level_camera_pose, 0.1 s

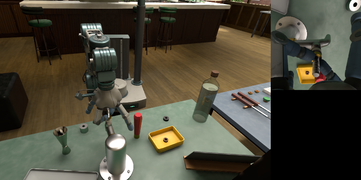R -90 468 490, 0 100 0, 43 0 90, 14, tips 0 -16 127, 103 0 153, 0 17 128, -102 0 153. Base. Camera 1556, 2 55 84, 100 -4 0
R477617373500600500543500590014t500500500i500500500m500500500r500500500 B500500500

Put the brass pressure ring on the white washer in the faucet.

R477618373500600500543500590000t500502498m500497498
